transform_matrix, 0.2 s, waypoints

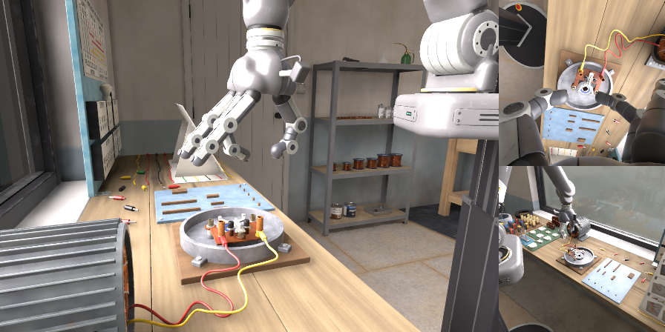R 440 278 183, 2 2 -100, 74 67 3, 44, tips 0 -35 158, 30 125 157, 0 33 161, -30 125 157. Base. Camera 339 792 286, 23 -95 -22, -97 -23 0
matrix: -0.674 0.739 0.019 0.440 0.739 0.674 0.017 0.278 -0.001 0.025 -1.000 0.183; gripper: 0.044; thumb: 0.000 -0.035 0.158; index: 0.030 0.125 0.157; middle: 0.000 0.033 0.161; ring: -0.030 0.125 0.157
base: 0.000 0.000 0.000

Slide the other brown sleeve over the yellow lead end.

done
